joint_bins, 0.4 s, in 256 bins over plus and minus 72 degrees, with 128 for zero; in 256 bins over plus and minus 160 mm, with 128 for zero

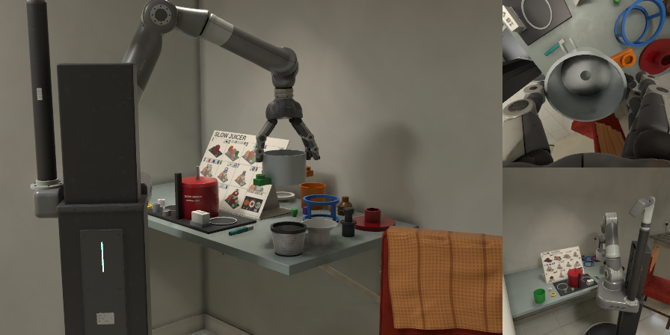R joints 65 19 -18 98 -15 75 -23, 157 -521 998, 0 -1 -100, 14 -99 1, 131, tips 0 -79 177, 30 95 176, 0 75 179, -30 95 176. Torso joints 673. Base. Camera -1870 -289 1317, 98 -6 -17, -6 -100 -1

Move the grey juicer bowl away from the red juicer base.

121 118 128 121 116 150 129 195 128 128 128 128 128 128 128 128 128 128 128 128 128 128 128 128
